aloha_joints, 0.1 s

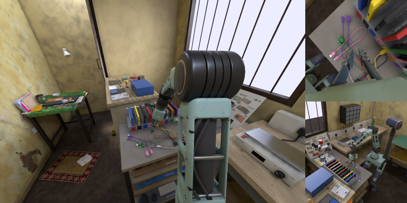R joints 18 16 4 108 18 55 -91, 487 -48 904, 11 24 -96, 91 -41 0, 20. Torso joints 227. Base. Camera 6 107 1391, 83 -27 -48, -31 -95 0
[0.320, 0.277, 0.061, 1.880, 0.309, 0.961, -1.591, 0.14, 0.227, 0.000, 0.000, 0.000]

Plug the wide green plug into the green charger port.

[0.280, 0.274, 0.140, 1.892, 0.302, 1.003, -1.735, 0.14, 0.227, 0.000, 0.000, 0.001]
